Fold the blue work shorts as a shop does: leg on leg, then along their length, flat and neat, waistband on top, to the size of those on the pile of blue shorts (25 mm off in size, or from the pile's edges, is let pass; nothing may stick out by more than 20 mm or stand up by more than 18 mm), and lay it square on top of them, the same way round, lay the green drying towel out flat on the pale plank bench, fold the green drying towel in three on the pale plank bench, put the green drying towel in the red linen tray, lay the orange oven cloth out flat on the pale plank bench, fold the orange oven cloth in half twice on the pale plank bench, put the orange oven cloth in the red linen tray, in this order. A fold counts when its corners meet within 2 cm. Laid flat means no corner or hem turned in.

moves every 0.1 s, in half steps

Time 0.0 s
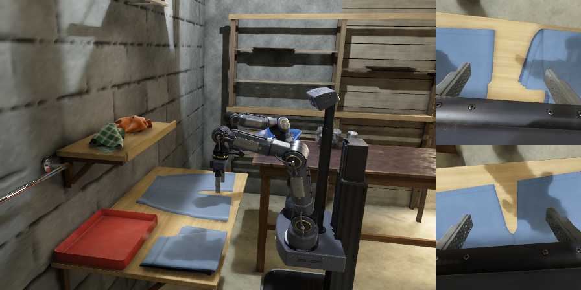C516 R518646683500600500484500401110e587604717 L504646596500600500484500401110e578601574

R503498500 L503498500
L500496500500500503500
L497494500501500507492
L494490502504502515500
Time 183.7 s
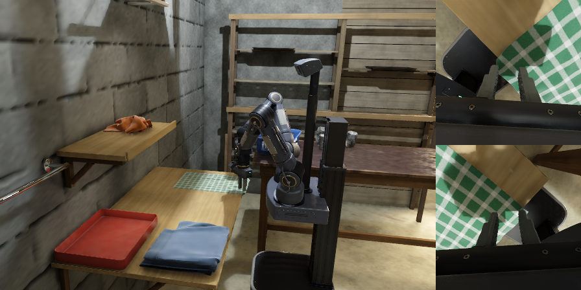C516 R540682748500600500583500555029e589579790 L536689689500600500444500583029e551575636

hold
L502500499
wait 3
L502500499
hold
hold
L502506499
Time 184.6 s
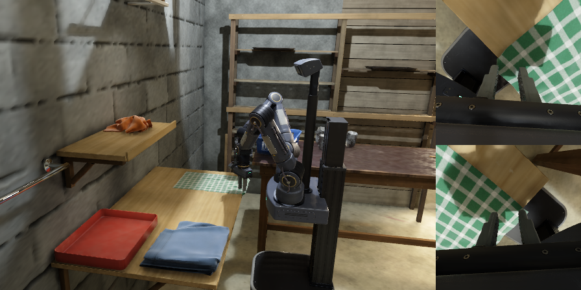C516 R540682748500600500583500555029e589579790 L536689689500600500444500583029e550575636

L502512499
L502518499
L502520499
L503520500
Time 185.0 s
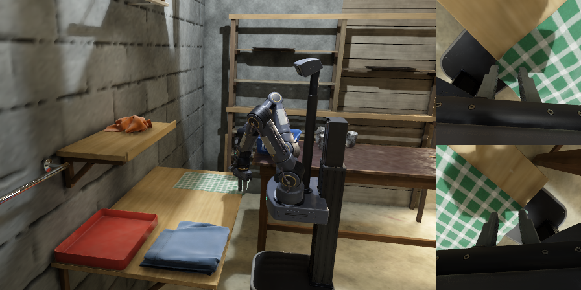C516 R540682748500600500583500555029e589579790 L536693689500600500444500583029e548576637

L500514500
L500508500
hold
hold
L498506501
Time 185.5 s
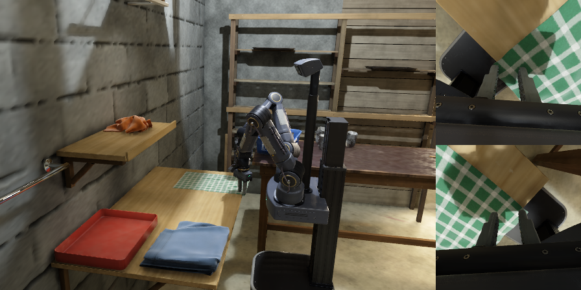C516 R540682748500600500583500555029e589579790 L536693689500600500445500583029e547577638

L496506501
L490506500
L487506500
L486506501
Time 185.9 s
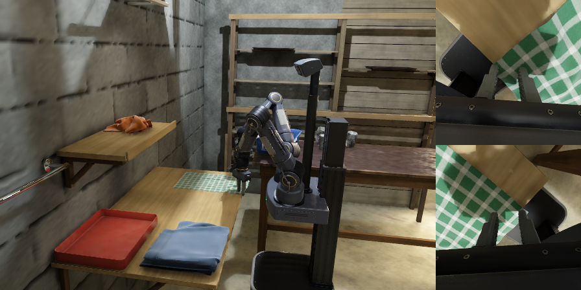C516 R540682748500600500583500555029e589579790 L534693690500600500445500583029e547577638

L484506502
L484508500
L484508500
L484508500
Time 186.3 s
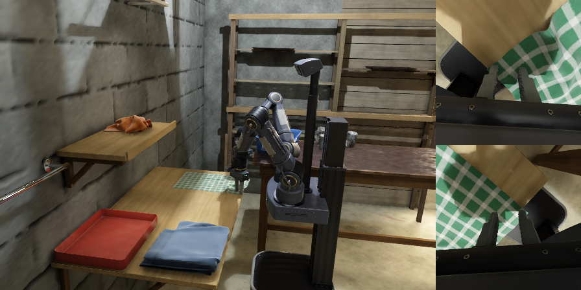C516 R540682748500600500583500555029e589579790 L531693690501600500444500583029e545578638

L486508501
L486508501
L486508501
L487508500
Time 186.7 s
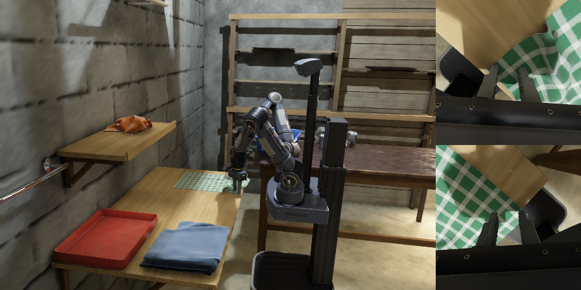C516 R540682748500600500583500555029e589579790 L528693691501600500444500583029e544579638

L490508500
hold
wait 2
L498496497
L498484497
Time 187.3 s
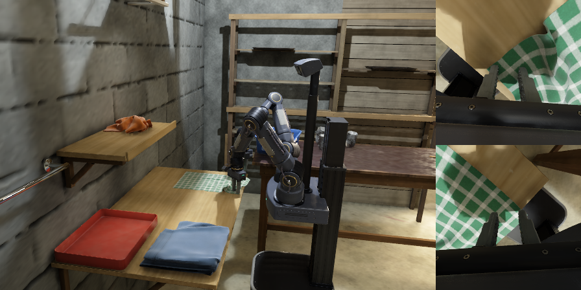C516 R540682748500600500583500555029e589579790 L527693691501600500444500583029e544579638

L499468498500496500500
R503498500 L500456500500490500500
L493450501500484500500
L487450503501482502500
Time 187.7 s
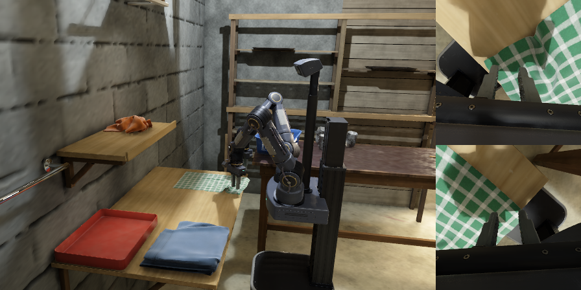C516 R540682748500600500583500555029e589579790 L526686691501600500440500580029e548576635

L484460502500484500500
L487472503500488500500
L493486501500492500500
hold
